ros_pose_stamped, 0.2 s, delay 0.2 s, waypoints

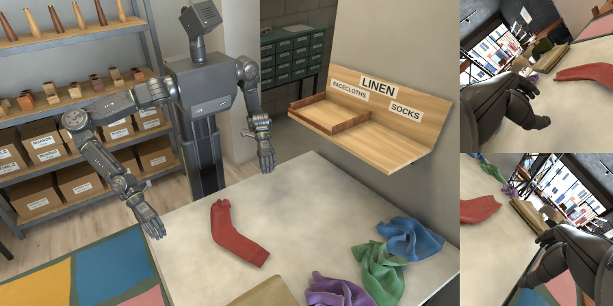R 432 -397 137, 25 7 -97, 93 25 26, 71, tips 12 -3 105, 18 81 105, 3 81 105, -10 81 103, -23 79 90. L 408 70 183, 23 -16 -96, -90 35 -27, 44, tips 12 -11 104, 18 -67 105, 4 -68 105, -11 -68 102, -23 -70 91. Base. Camera 1139 -428 907, -73 35 -58, 48 87 -8
right_pose: {position: {x: 0.4320, y: -0.3974, z: 0.1369}, orientation: {x: 0.603, y: 0.787, z: 0.103, w: 0.078}}
right_gripper: {position: 0.0707}
right_thumb: {thumb_x: 0.0121, thumb_y: -0.0025, thumb_z: 0.1047}
right_index: {index_x: 0.0179, index_y: 0.0806, index_z: 0.1055}
right_middle: {middle_x: 0.0033, middle_y: 0.0810, middle_z: 0.1053}
right_ring: {ring_x: -0.0105, ring_y: 0.0806, ring_z: 0.1026}
right_little: {little_x: -0.0228, little_y: 0.0795, little_z: 0.0900}
left_pose: {position: {x: 0.4082, y: 0.0705, z: 0.1831}, orientation: {x: -0.554, y: 0.820, z: -0.130, w: 0.051}}
left_gripper: {position: 0.0436}
left_thumb: {thumb_x: 0.0123, thumb_y: -0.0113, thumb_z: 0.1043}
left_index: {index_x: 0.0178, index_y: -0.0674, index_z: 0.1050}
left_middle: {middle_x: 0.0036, middle_y: -0.0676, middle_z: 0.1049}
left_ring: {ring_x: -0.0106, ring_y: -0.0680, ring_z: 0.1023}
left_little: {little_x: -0.0232, little_y: -0.0695, little_z: 0.0913}
base: {forward: 0.0000, left: 0.0000, turn_left: 0.000}

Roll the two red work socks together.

right_pose: {position: {x: 0.4317, y: -0.3971, z: 0.1374}, orientation: {x: 0.603, y: 0.787, z: 0.103, w: 0.078}}
right_gripper: {position: 0.0709}
right_thumb: {thumb_x: 0.0122, thumb_y: -0.0025, thumb_z: 0.1047}
right_index: {index_x: 0.0178, index_y: 0.0808, index_z: 0.1054}
right_middle: {middle_x: 0.0033, middle_y: 0.0812, middle_z: 0.1053}
right_ring: {ring_x: -0.0104, ring_y: 0.0806, ring_z: 0.1025}
right_little: {little_x: -0.0232, little_y: 0.0810, little_z: 0.0890}
left_pose: {position: {x: 0.4027, y: 0.1331, z: 0.1710}, orientation: {x: -0.573, y: 0.810, z: -0.077, w: 0.102}}
left_gripper: {position: 0.0439}
left_thumb: {thumb_x: 0.0124, thumb_y: -0.0111, thumb_z: 0.1043}
left_index: {index_x: 0.0178, index_y: -0.0676, index_z: 0.1050}
left_middle: {middle_x: 0.0037, middle_y: -0.0677, middle_z: 0.1050}
left_ring: {ring_x: -0.0106, ring_y: -0.0682, ring_z: 0.1023}
left_little: {little_x: -0.0232, little_y: -0.0697, little_z: 0.0913}
base: {forward: -0.0005, left: 0.0001, turn_left: 0.000}
